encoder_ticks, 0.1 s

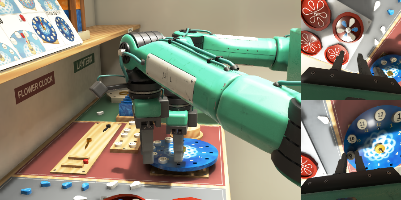R joints 97 -7 -92 87 -84 88 -86, 458 192 66, 0 0 -100, 0 -100 0, 21. L joints 100 66 -86 113 99 -101 -116, 508 352 137, 0 0 -100, 27 -96 0, 36. Torso joints 484. Base. Camera 381 1021 435, 17 -95 -26, -99 -16 -3
3146,1967,1005,3040,1098,3049,1071,21,3189,2797,1069,3336,3175,903,731,36,484,0,0,2048

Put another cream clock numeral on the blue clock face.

3143,1967,1003,3041,1095,3046,1070,0,3189,2798,1069,3337,3175,904,731,36,484,0,0,2048
